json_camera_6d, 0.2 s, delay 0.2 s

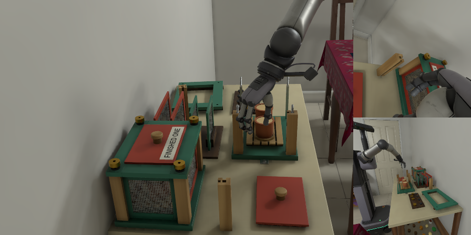R 191 18 973, 10 89 44, -86 30 -42, 41, tips 12 12 104, 20 66 106, 6 66 105, -8 34 55. Base. Camera 661, -9 -89 -44
{"arm": {"position": [0.191, 0.018, 0.973], "rotation": [0.502, 0.336, -0.797, -0.859, 0.296, -0.417], "gripper": 0.041, "thumb": [0.012, 0.012, 0.104], "index": [0.020, 0.066, 0.106], "middle": [0.006, 0.066, 0.105], "ring": [-0.008, 0.034, 0.055]}, "base": [0.000, 0.000, 0.000]}

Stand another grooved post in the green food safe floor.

{"arm": {"position": [0.142, 0.052, 0.919], "rotation": [0.183, 0.418, -0.890, -0.979, 0.155, -0.129], "gripper": 0.041, "thumb": [0.012, 0.012, 0.104], "index": [0.020, 0.066, 0.106], "middle": [0.005, 0.066, 0.105], "ring": [-0.008, 0.034, 0.055]}, "base": [0.000, 0.000, 0.000]}
